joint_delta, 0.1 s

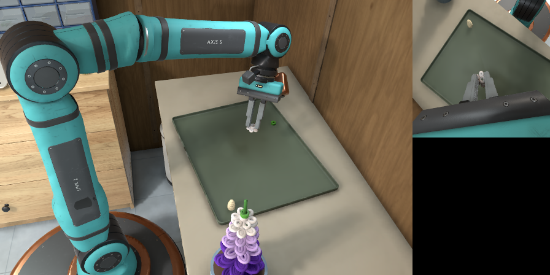R joints -8 -4 109 -15 94 -36, 540 11 129, -29 -30 -91, -71 70 0, 15. Camera 129 -660 785, 28 68 -67, 93 -38 -1

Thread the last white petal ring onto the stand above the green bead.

R552460502479525440499
